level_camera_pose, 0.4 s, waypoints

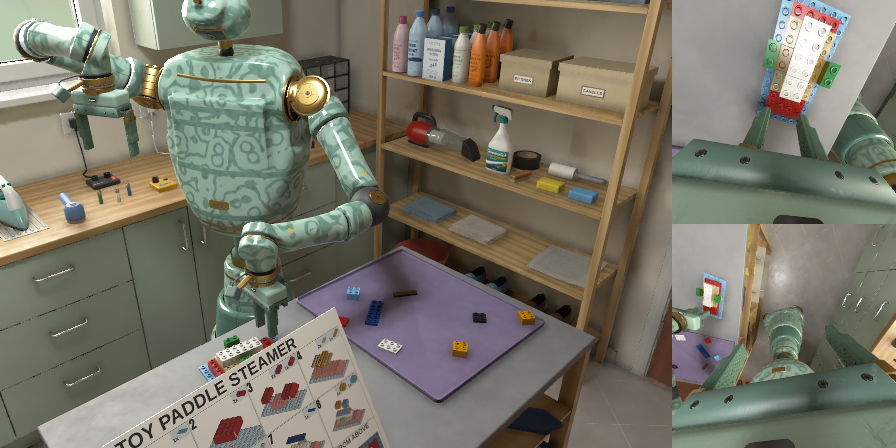R -488 393 1151, 0 100 0, -94 0 35, 110. L -160 755 995, 0 100 0, -65 0 76, 38. Base. Camera 838, 0 45 89, 100 1 0
R378598538500600500406500535110 L460689499500600500435500576038 B500500500

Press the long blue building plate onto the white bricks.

L495691520500600500411499547046
